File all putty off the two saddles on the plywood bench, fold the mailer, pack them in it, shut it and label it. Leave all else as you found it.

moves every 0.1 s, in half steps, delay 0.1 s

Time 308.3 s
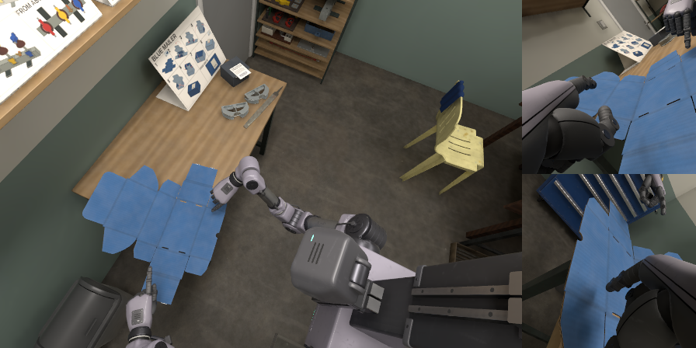C564 R483769344468594514443493418071t515488623i526603625m505544574r489540566l473538560e567771322 L432763252489588547518548414000t533422596i530357597m505460564r489462558l473464555e506767179

R397490477485486474500
R404476462489486477500
R410470448490488476500
R417472436493492477500
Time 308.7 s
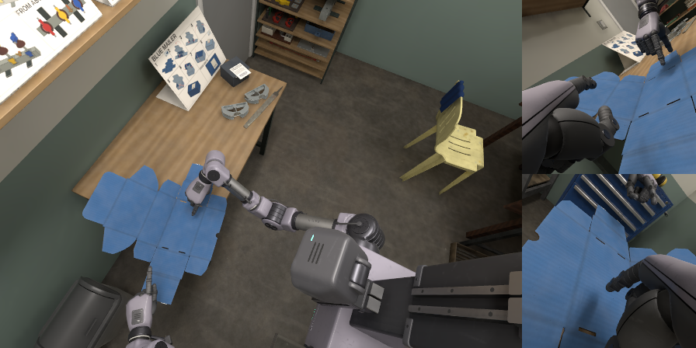C564 R462767338487599501451494413071t515488623i526603625m505544574r489540566l473538560e543752321 L432763252489588547518548414000t533422596i530357597m505460564r489462558l473464555e506767179

R431482431498496481500
R459510453499498489500
R489538486
R502550499
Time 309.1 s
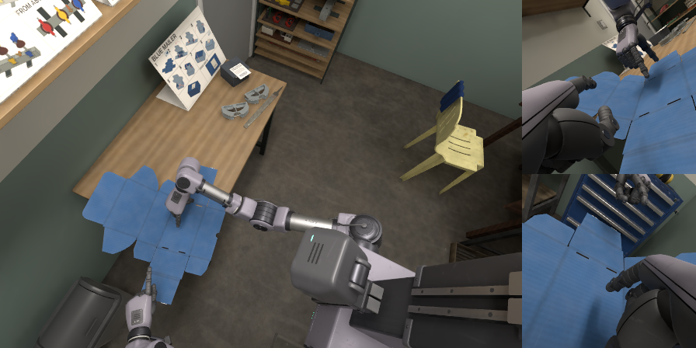C564 R450767326500600498453498412071t515488623i526603625m505544574r489540566l473538560e530733316 L432763252489588547518548414000t533422596i530357597m505460564r489462558l473464555e506767179

R501550502
R498536501
R497522499
R500516500
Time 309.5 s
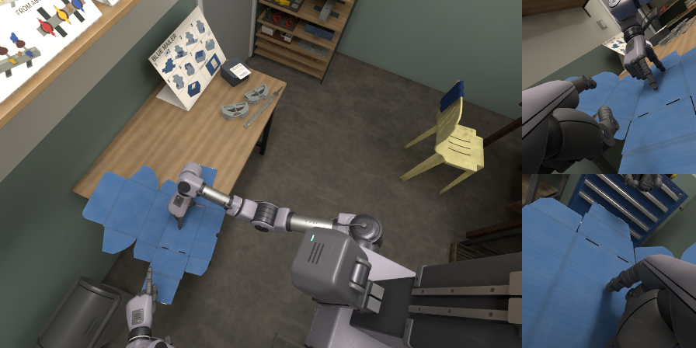C564 R451776326499600498453498412071t515488623i526603625m505544574r489540566l473538560e531735315 L432763252489588547518548414000t533422596i530357597m505460564r489462558l473464555e506767179

R502516499i500502499
R502516499
R504516500499500498500i500502499
R504514500t498503501i500503499
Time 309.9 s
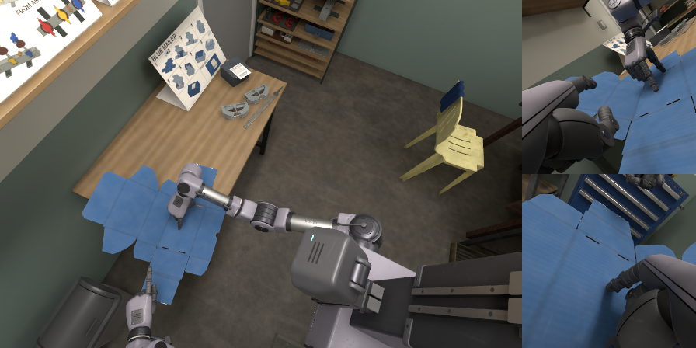C564 R450777326499600499453498412072t516486622i526603625m505544574r489540566l473538560e531735315 L432763252489588547518548414000t533422596i530357597m505460564r489462558l473464555e506767179

hold
Ri500504499
L505500496501500497500
Rt498503501 L523498482502506486500
L541496466505512473500
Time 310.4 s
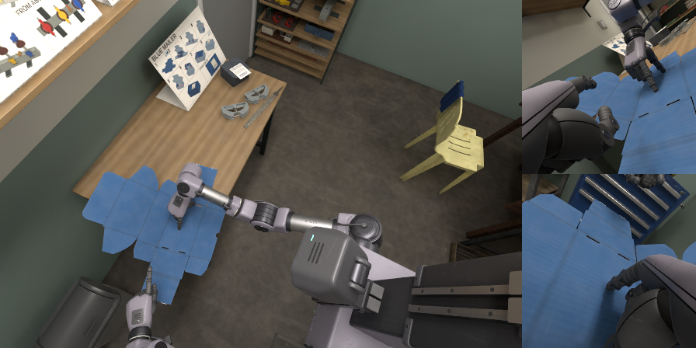C564 R450777327499600499453499412072t516487623i526605624m505544574r489540566l473538560e530735315 L432763252490588547518548414000t533422596i530357597m505460564r489462558l473464555e506767178

L546502462504514467500
L544508467503512465500
L541512474504510462500
L540516476504510462500
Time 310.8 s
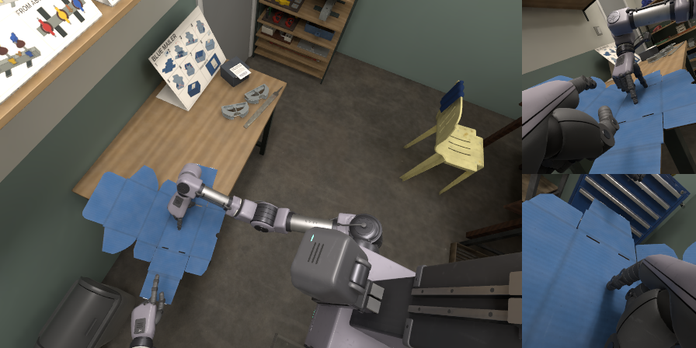C564 R450777327500600499453499412072t515487623i526605624m505544574r489540566l473538560e530735315 L442763245513586549521546414000t533422596i530357597m505460564r489462558l473464555e506764167

Ri500501500 L536516478502508463500
L534516479502508463500
L533516482504508462500
L531518482504508462500
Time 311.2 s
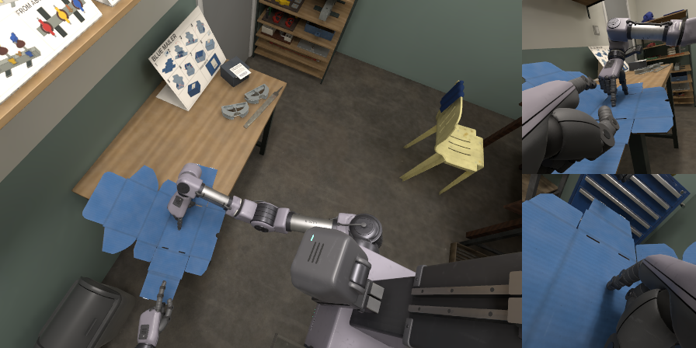C564 R450777327500600499453499412072t515488623i526605624m505544574r489540566l473538560e530735315 L451766241539577550528542413000t533422596i530357597m505460564r489462558l473464555e507762162

Rt498503501 L528516484503506465500
L527514487503506465500
L527516487505506464500
L528516489507506463500
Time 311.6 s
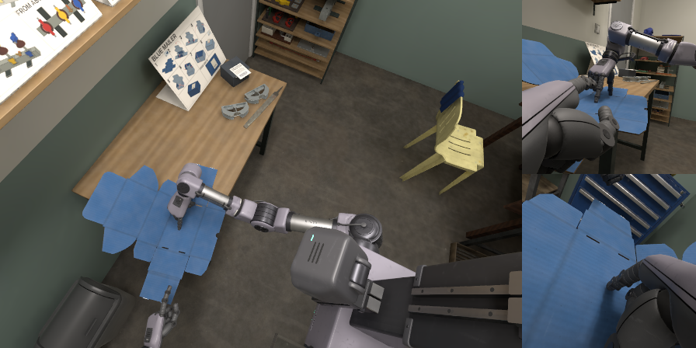C564 R450777327500600499453499412072t515487623i526605625m505544574r489540566l473538560e530735315 L458769237561562549534536413000t533422596i530357597m505460564r489462558l473464555e509762160

L526516490505506464500
Rt497503501 L522516491505504464500
L522516494507504463500
Ri500501500 L524516495508506465500
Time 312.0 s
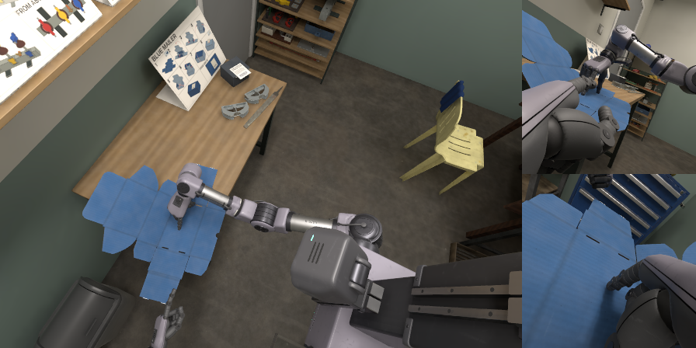C564 R450776327500600499453499412072t515488623i526605625m505544574r489540566l473538560e530735315 L464772235577540549540529413000t533422596i530357597m505460564r489462558l473464555e511764160

L523516498508504465500
L521516498507504463500
L520516499507504463500
L521516501508504465500
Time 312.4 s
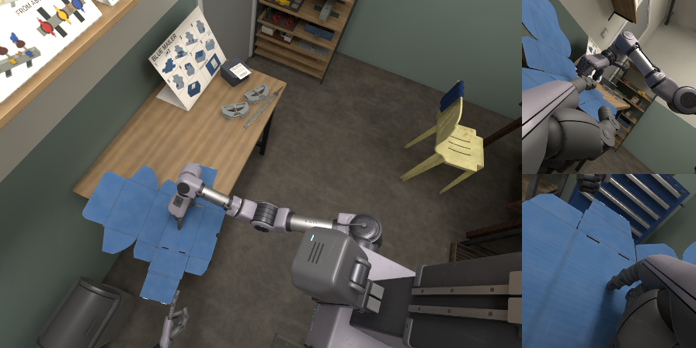C564 R450777327500600499453499412072t515488623i526605624m505544574r489540566l473538560e530735315 L470774235587515548544523413000t533422596i530357597m505460564r489462558l473464555e514767162

Rt498503501 L520518504508504467500
L521518506509506464500
L520518508509506464500
L520520510509504464500
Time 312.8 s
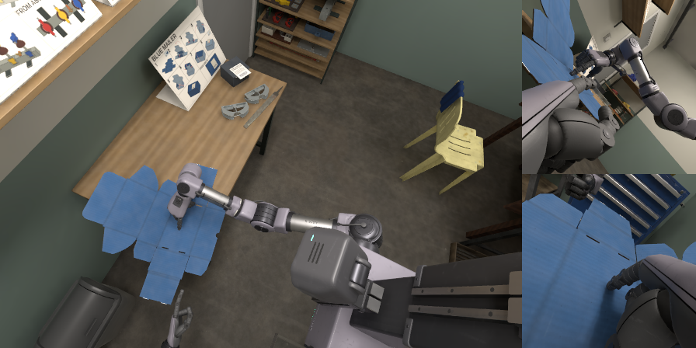C564 R450777327500600499453499412072t515488623i526605624m505544574r489540566l473538560e530735315 L474777235589488545546516413000t533422596i530357597m505460564r489462558l473464555e517770166

L520518513508504465500
L520518515508504465500
L521518516508504465500
Ri500499500 L522518518508506465500
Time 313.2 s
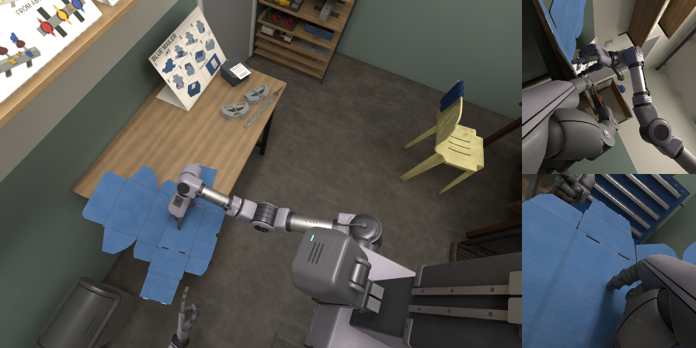C564 R450777327500600499453499412072t515488623i526605624m505544574r489540566l473538560e530735315 L478780238583461540547509412000t533422596i530357597m505460564r489462558l473464555e521775171

L519518522508506467500
L519518524508506467500
Rt498504501 L522518527508506465500
L523516529507506463500
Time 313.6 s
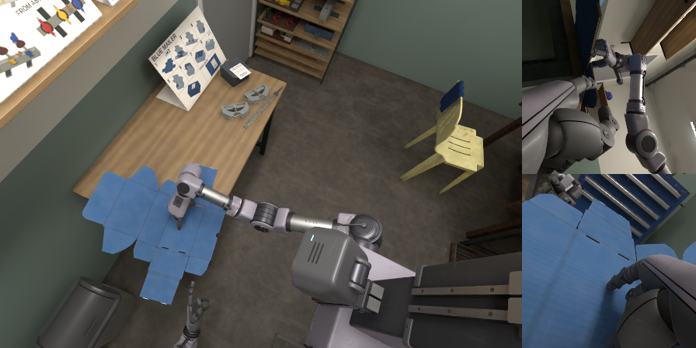C564 R450777327500600499453499412072t515487623i526605624m505544574r489540566l473538560e530735315 L482783243571439533544503410000t533422596i530357597m505460564r489462558l473464555e526778178

Ri500499500 L520516532507506463500
Ri500497501 L518514533508506465500
Ri499496501 L520514537508508467500
Ri499494502 L521512539508508465500
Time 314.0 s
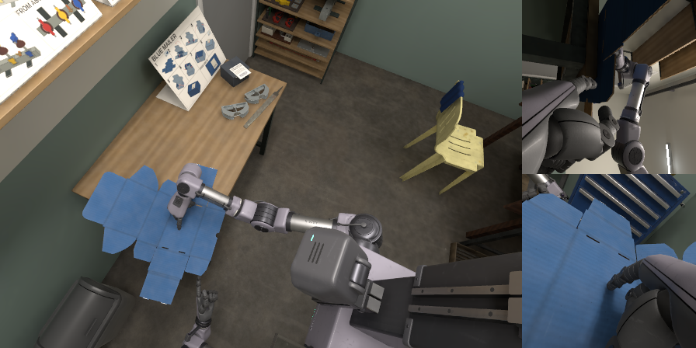C564 R450777327500600499453499412072t515487623i526605624m505544574r489540566l473538560e530735315 L485785250553419526540496408000t533422596i530357597m505460564r489462558l473464555e533782184

Ri499493502 L518508542506508466500
Ri499492502 L517504540505508469500
Ri499491502 L510490535504504480500
Rt499505502i499490503 L503476530
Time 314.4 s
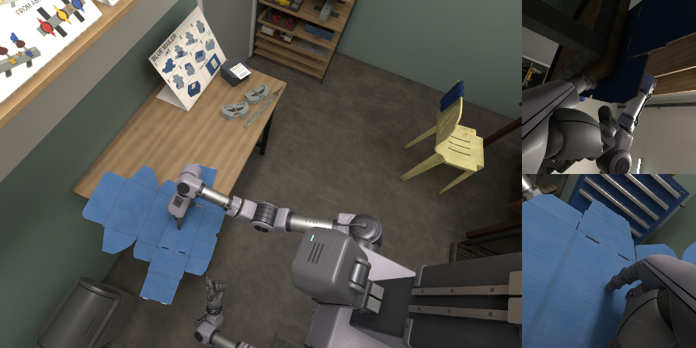C564 R450776326499600499453499412072t515487623i526604625m505544574r489540566l473538560e530735315 L489787259532407519532492406000t533422596i530357597m505460564r489462558l473464555e540784192

Ri499489503 L498470528
Rt499506502i499488503 L499470525
L501482515
hold
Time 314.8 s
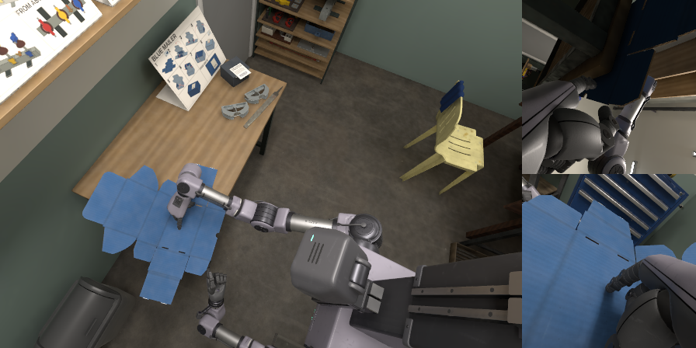C564 R450776326499600498453498412071t515486623i526602626m505544574r489540566l473538560e530735315 L488781265530406518532492405000t533422596i530357597m505460564r489462558l473464555e543785194

Rt499507502 L502500499499500498500
Ri499489502
hold
Rt499508502 L500498500501502497500
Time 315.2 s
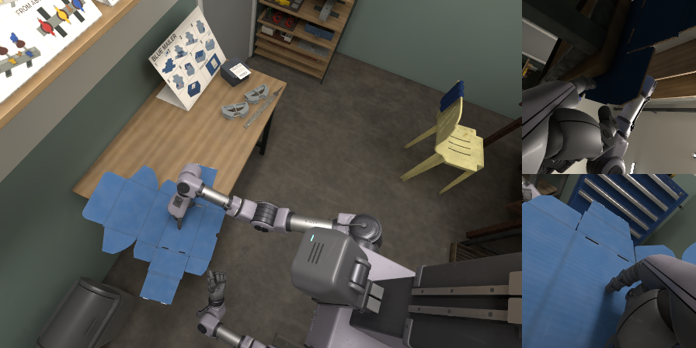C564 R450776326499600498453498412071t515486623i525601626m505544574r489540566l473538560e530735315 L489780265529406518532491406000t533422596i530357597m505460564r489462558l473464555e544785194

L501482497503506488500
L499464494506510475500
R505516502t498509502 L495458494507512468500
L488456495508514465500
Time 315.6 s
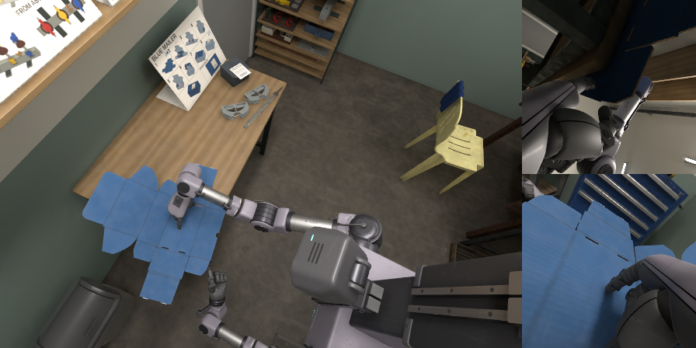C564 R450776326499600498453498412071t515487623i525601626m505544574r489540566l473538560e530735315 L488776265521403515527491404000t533422596i530357597m505460564r489462558l473464555e548785193

L483458497506514466500
L479456497504514467500i500501502
L473456500504512467500i500502504
Rt499510503 L468456502504512467500i499505506
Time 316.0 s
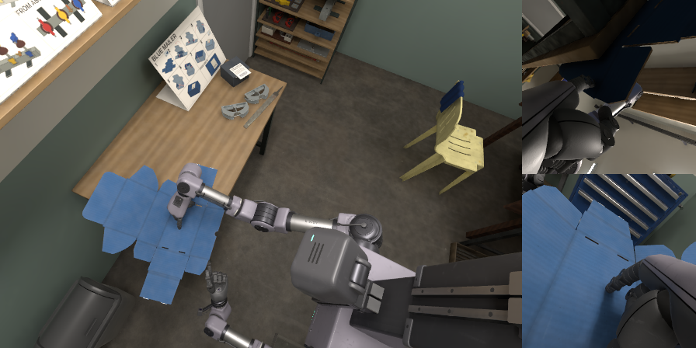C564 R450776326499600498453498412071t515487622i525601626m505544574r489540566l473538560e530735315 L483766264496401511513488402000t533422596i531355595m505460564r489462558l473464555e554786190

L464460504502512468500i499506507
L458462505502510468500i500500499
Rt499510502 L454464507499508467500i501495494
Rt499509502 L451466508499508467500
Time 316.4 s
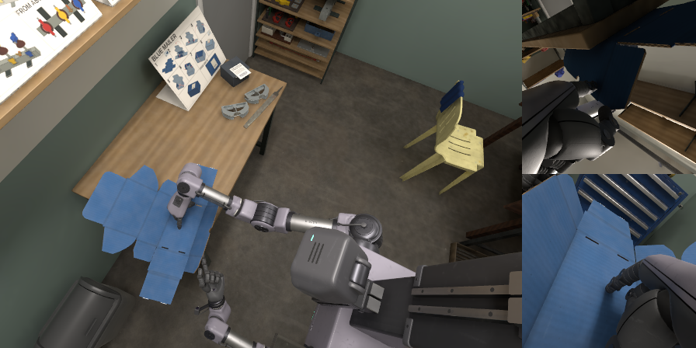C564 R450776326499600498452498412070t515488623i525601626m505544574r489540566l473538560e530735315 L474758264471405512501487401000t533422596i530358599m505460564r489462558l473464555e556786187

L445474511498506468500i501495494
Rt499508502 L444482514497504470500i501496493
Rt499507501 L443490515496504469500i501496493
Rt499506501 L441500516494504470500i500498497
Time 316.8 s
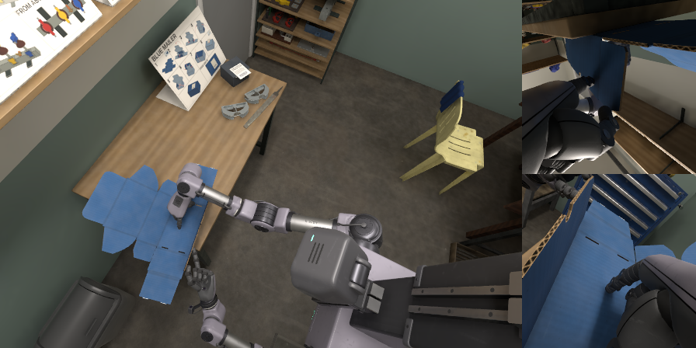C564 R450776326499600498452498412070t515487623i525601626m505544574r489540566l473538560e530735315 L462752267450415517491485401000t533422596i531353593m505460564r489462558l473464555e553786187

Rt499505501 L441508516494504470500i499504505
L452510512493502472500i499510512
L495504503498498496500i499511513
L538496491505494520500
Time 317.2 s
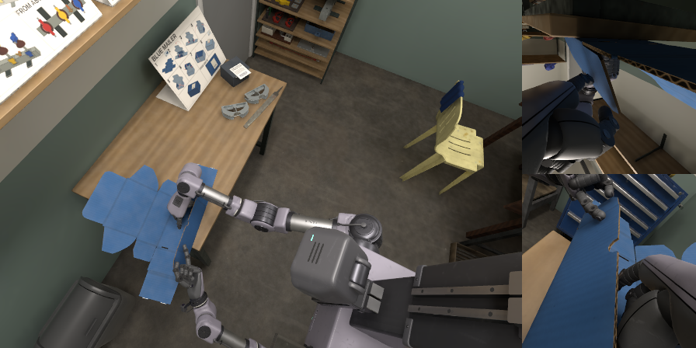C564 R450776326499600498452498412070t515487622i525601626m505544574r489540566l473538560e530735315 L449753270434429524483483403000t533422596i531354593m505460564r489462558l473464555e548785191

L556500477507492528500i499507508
L558508467506492526500i500502502
L548520452i500496496
L538532437501498506500i501490489
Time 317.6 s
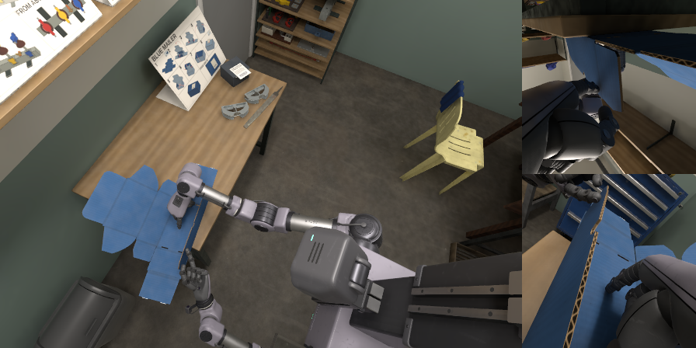C564 R450776326499600498453498412070t515487622i525601626m505544574r489540566l473538560e530735315 L459753266445419518490485402000t533422596i529363604m505460564r489462558l473464555e552785186

L535536430i501489486
L535536430
L536536431i500500499
L533534435
